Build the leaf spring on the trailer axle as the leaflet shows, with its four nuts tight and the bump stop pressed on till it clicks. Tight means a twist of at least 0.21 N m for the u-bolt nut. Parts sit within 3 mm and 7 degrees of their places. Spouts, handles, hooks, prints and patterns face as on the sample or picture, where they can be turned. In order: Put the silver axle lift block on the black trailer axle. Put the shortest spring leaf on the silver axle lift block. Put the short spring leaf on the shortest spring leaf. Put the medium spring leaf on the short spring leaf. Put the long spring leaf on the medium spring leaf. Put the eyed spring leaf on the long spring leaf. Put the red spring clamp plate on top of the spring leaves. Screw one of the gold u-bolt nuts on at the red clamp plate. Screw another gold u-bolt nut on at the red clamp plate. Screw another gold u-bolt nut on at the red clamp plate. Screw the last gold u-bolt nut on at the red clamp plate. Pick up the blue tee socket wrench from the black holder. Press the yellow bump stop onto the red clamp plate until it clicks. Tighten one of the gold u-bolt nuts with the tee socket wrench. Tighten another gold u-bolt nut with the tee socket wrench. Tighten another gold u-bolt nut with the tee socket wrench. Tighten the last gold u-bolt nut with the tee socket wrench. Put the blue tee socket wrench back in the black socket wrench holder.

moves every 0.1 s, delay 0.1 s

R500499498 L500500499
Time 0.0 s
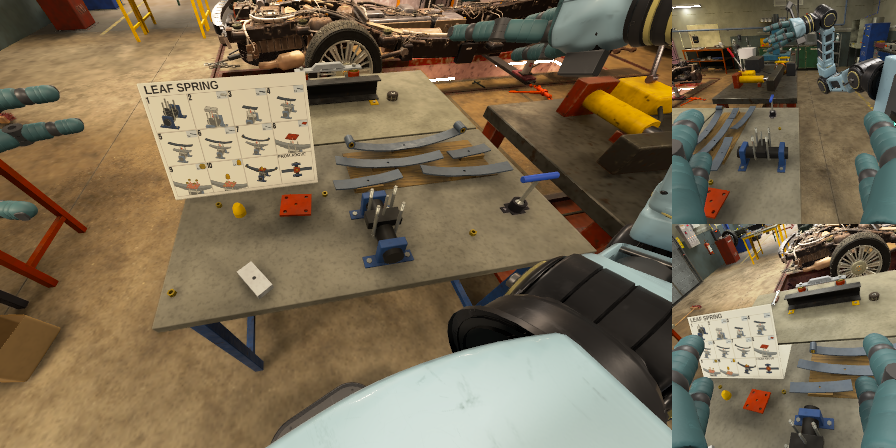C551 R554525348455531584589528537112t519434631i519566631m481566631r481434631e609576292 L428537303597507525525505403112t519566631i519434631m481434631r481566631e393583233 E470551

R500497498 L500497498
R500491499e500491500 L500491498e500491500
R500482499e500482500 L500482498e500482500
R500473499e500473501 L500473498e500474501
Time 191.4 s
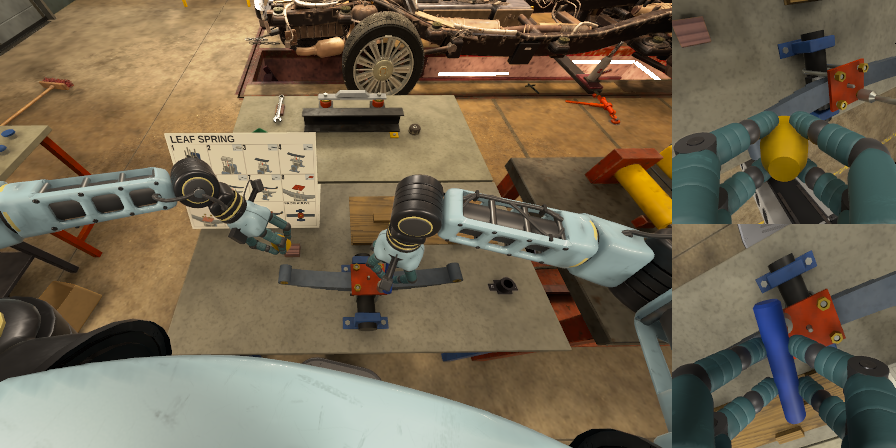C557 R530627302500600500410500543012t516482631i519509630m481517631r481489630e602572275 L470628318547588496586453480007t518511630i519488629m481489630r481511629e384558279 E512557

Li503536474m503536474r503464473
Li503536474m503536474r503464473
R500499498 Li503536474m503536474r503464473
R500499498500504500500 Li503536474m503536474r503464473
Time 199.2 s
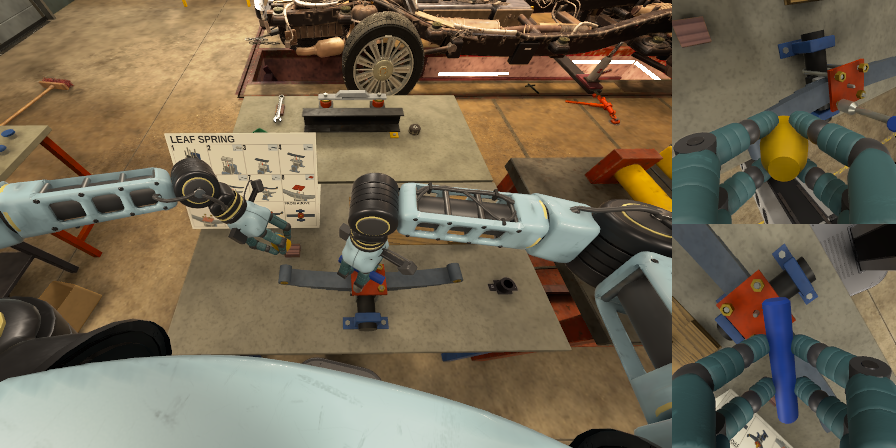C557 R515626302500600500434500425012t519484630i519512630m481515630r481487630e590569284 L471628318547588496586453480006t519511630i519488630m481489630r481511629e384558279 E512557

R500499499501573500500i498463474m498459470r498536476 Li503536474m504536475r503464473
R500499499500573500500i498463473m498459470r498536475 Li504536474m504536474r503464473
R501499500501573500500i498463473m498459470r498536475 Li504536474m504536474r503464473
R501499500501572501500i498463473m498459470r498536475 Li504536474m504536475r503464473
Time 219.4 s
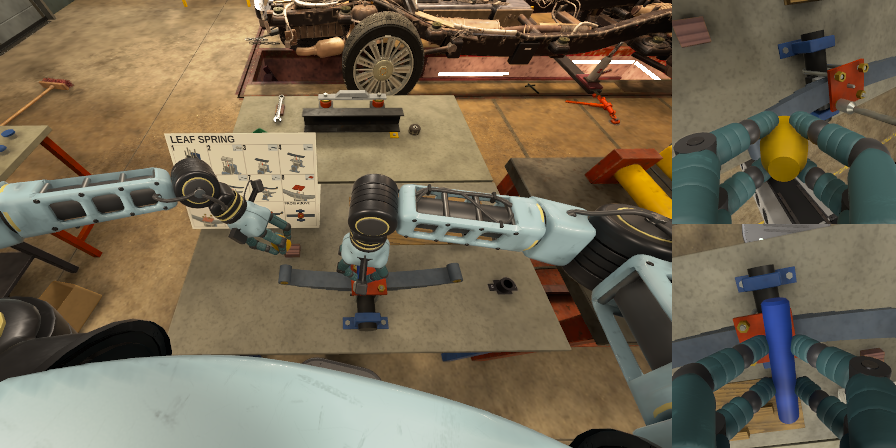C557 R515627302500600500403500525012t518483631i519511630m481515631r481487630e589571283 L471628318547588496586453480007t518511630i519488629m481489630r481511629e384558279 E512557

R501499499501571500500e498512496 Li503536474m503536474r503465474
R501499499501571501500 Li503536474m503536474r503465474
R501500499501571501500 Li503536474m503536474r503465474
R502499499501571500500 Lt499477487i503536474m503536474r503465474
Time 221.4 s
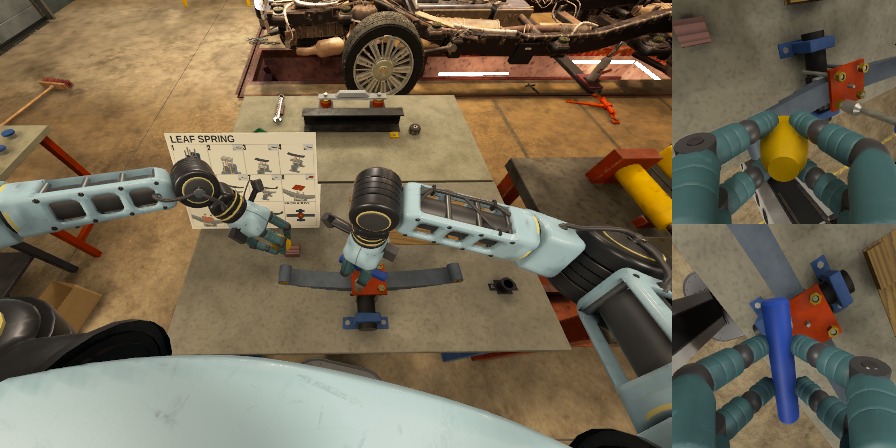C557 R516624302501600500542499591012t518483631i519511630m481515631r481487630e589577281 L471628318547588496586453480006t519511630i519488630m481489630r481511629e384558279 E512557

R501499498499429500500 Li503536474m503536474r503465474
R501499498499429500500 Li503536474m503536474r503465474
R501499499499430500500e503486504 Li503536474m503536474r503465474
R501499499499430500500 Li503536474m503536474r503465474
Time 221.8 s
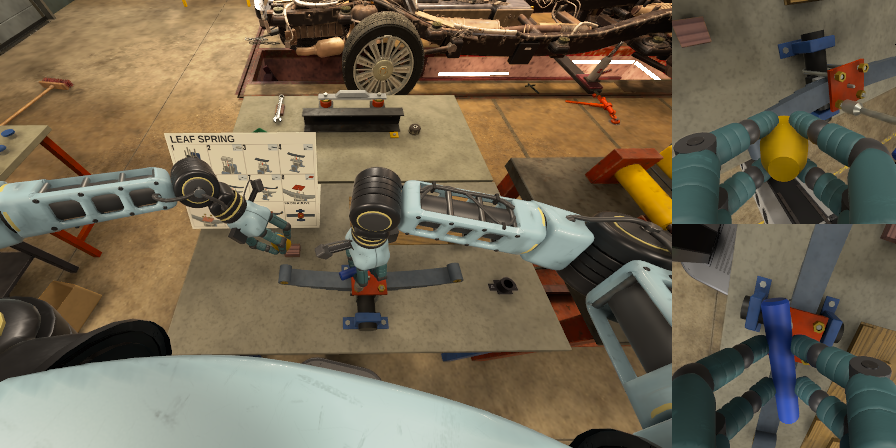C557 R516624302501600500462500592012t518483631i519511630m481515631r481487630e589573282 L471628318547588496586453480006t519511630i519488630m481489630r481511629e384558279 E512557

R501499499499429500500 Li503536474m503536474r503465474
R501498498500429500500 Li503536474m503536474r503465474
R501498498500429500500 Li503536474m503536474r503465474
R501499498499429500500e501487503 Li503536474m503536474r503465474
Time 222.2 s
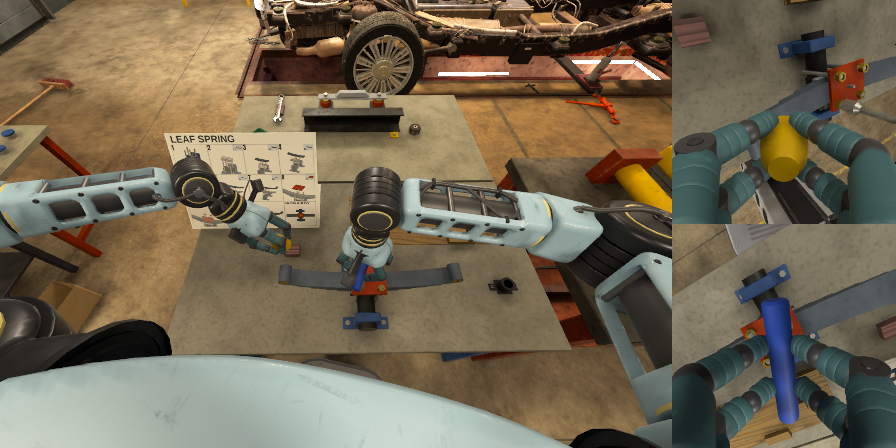C557 R516624302501600500406501535012t518483631i519511630m481515631r481487630e590569284 L471628318547588496586453480006t519511630i519488630m481489630r481511629e384558279 E512557

R501499499499429500500 Li503536474m503536474r503465474
R501499499499429500500 Li503536474m503536474r503465474
R500498499500429500500 Li503536474m503536474r503465475
R501498498500429500500 Li503536474m503536474r503465475
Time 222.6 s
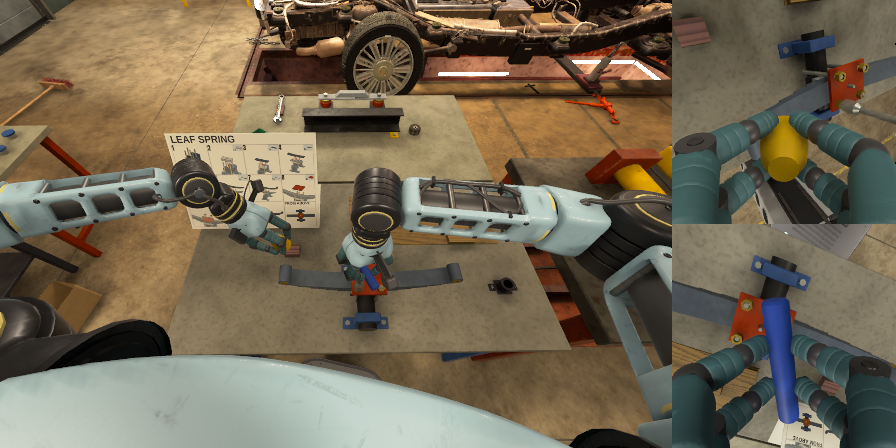C557 R516624302500600500411500454012t518483631i519511630m481515631r481487630e590566284 L471628318547588496586453480006t519511630i519488630m481489630r481511629e384558279 E512557

R501498498500429500500 Li503536474m503536474r503465474
R501499498500429500500e501489502 Li503536474m503536474r503465474
R501499498500429500500 Li503536474m503536474r503465474
R501499499500429500500 Li503536474m503536474r503465475
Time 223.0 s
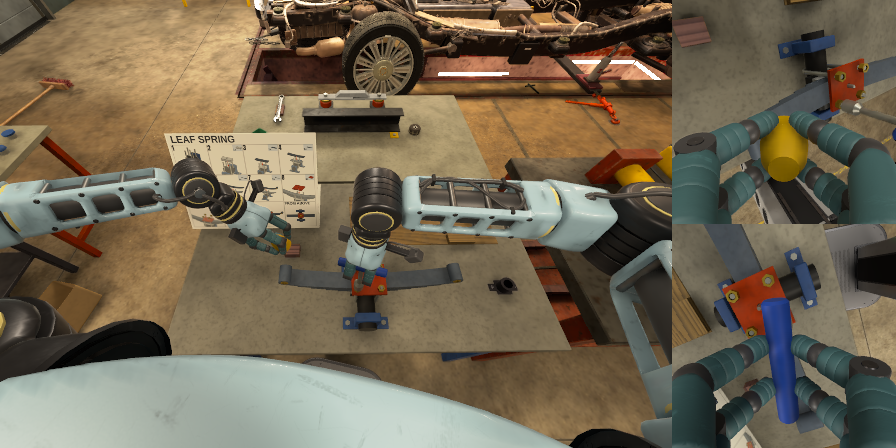C557 R516624302500600500473500404012t518483631i519511630m481515631r481487630e590563285 L471628318547588496586453480006t519511630i519488630m481489630r481511629e384558279 E512557

R501499499500429500500 Li503536474m503536474r503465475
R501499498500429500500 Li503536474m503536474r503465474
R500498498500445500500 Li503536474m503536474r503465474
R500498498500468500500 Li503536474m503536474r503465474
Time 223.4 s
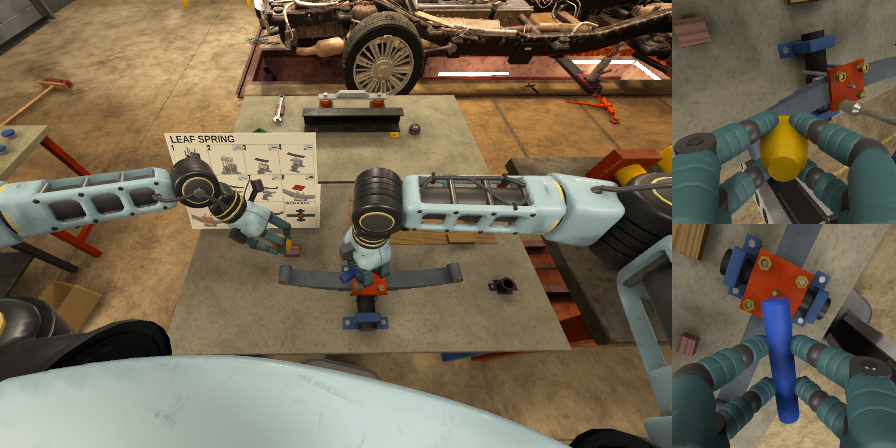C557 R516624302500600500553500415012t518483631i519511630m481515631r481487630e590560286 L471628318547588496586453480006t519511630i519488630m481489630r481511629e384558279 E512557

Li503536474m503536474r503465475
R501499499500496500500 Li503536474m503536474r503465475
Li503536474m503536474r503465474
Li503536474m503536474r503465474
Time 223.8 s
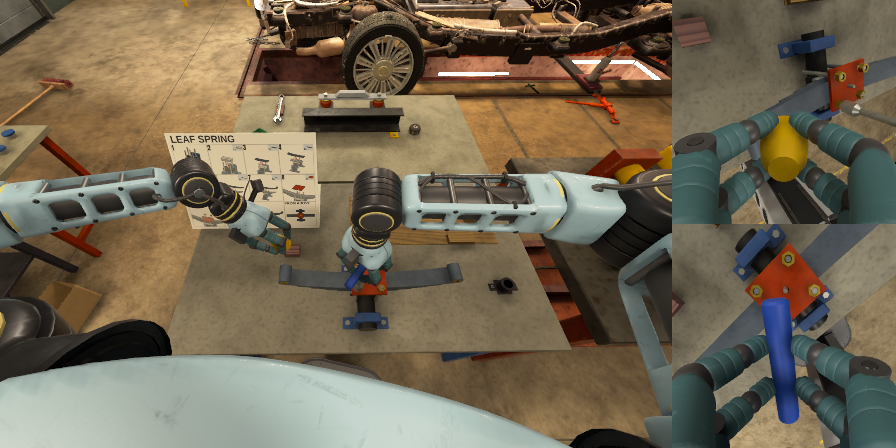C557 R516624302500600500575500433012t518483631i519511630m481515631r481487630e590559286 L471628318547588496586453480006t519511630i519488630m481489630r481511629e384558279 E512557

Li503536474m503536474r503465474
R501499498500501500500 Li503536474m503536474r503465475
R501501498500504500500 Lt498477488i503536474m503536474r503465475
R500504498500505500500 Li503536474m503536474r503465474
R500507499500504500500 Li503536474m503536474r503465474
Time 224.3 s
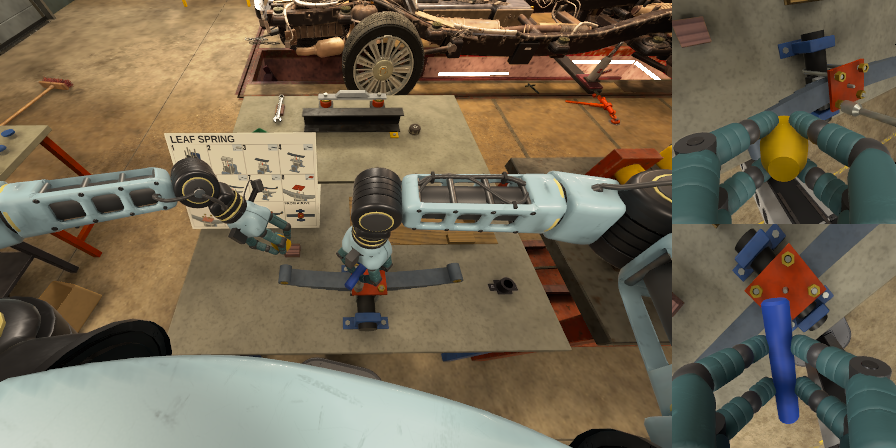C557 R516624302500600500574500433012t518483631i519511630m481515631r481487630e590559286 L471628318547588496586453480006t519511630i519488630m481489630r481511629e384558279 E512557

R500508499500510500500 Li503536473m503536474r503465474
R501506498501529500500e498504500 Li503536474m503536474r503465475
R501502498501550500500e500505499 Li503536474m503536474r503465475
R501500498501565500500 Li503536473m503536474r503465474
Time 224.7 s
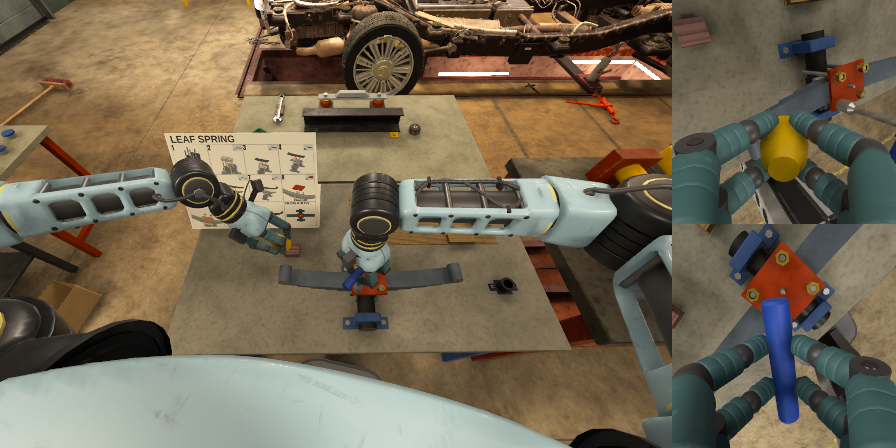C557 R516627302500600500564500423012t518483631i519511630m481515631r481487630e590561286 L471628318547588496586453480006t519511630i519488629m481489630r481511629e384558279 E512557

R500499498501571501500 Li503536473m503536474r503465474
R500499498500572501500 Li503536474m503536474r503465475
R500499498500573501500e501508498 Li503536474m503536474r503465475
R500499499500573500500 Li503536474m503536474r503465475
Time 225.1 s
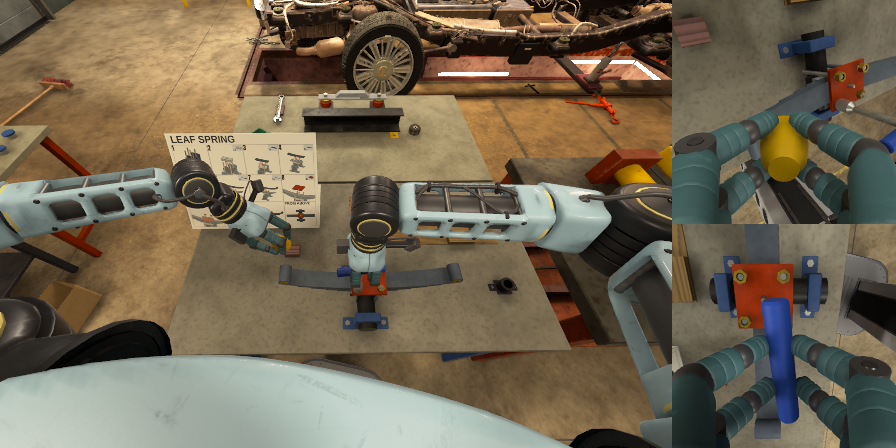C557 R516627302500600500491500400012t518483631i519511630m481515631r481487630e590564285 L471628318547588496586453480006t519511630i519488629m481489630r481511629e384558279 E512557

R500499499500573500500 Li503536473m503536474r503465474
R500499499500573500500 Li503536473m503536474r503465474
R500499499501573500500 Li503536474m503536474r503465475
R500499499501573500500t501528486i499464473m499459470r499536475 Li503536474m503536474r503465475
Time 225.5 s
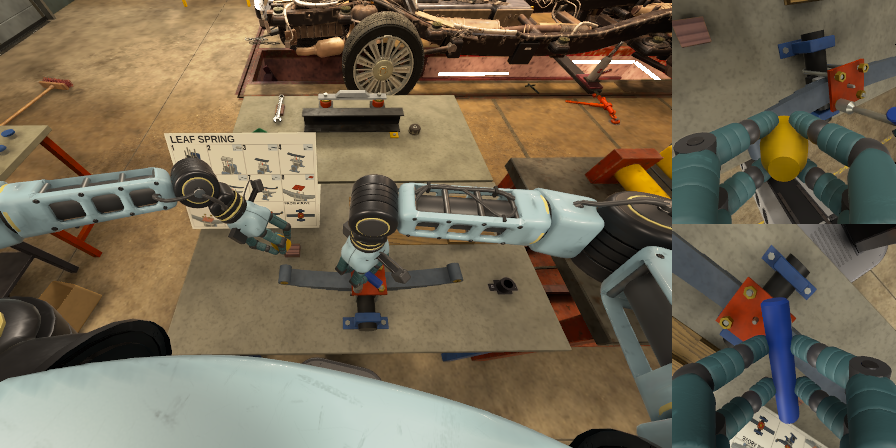C557 R515627302500600500420500441012t518483631i519511630m481515631r481487630e590567284 L471628318547588496586453480006t519511630i519488629m481489630r481511629e384558279 E512557

R500499499501573500500 Li503536474m503536474r503465475
R500499499501573501500e499510497 Li503536473m503536474r503465474
R501499500501571501500 Li503536473m503536474r503465474
R501499500501566501500 Li503536474m503536474r503465475
